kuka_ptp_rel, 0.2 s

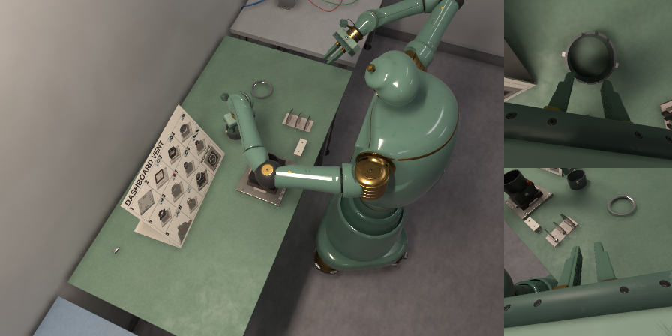R joints 53 114 -55 138 -47 30 -63, 377 -296 176, 51 64 -57, 78 -63 -1, 20. L joints 90 20 -77 74 -136 102 -15, 611 81 77, 18 -14 -97, -59 -80 1, 40. Torso joints 295. Base. Camera 133 892 1406, 23 -43 -87, -91 -40 -4

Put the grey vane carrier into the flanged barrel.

L: PTP_REL {A1 -0.11, A2 -1.39, A3 -0.55, A4 -2.72, A5 0.03, A6 -0.17, A7 -0.58}
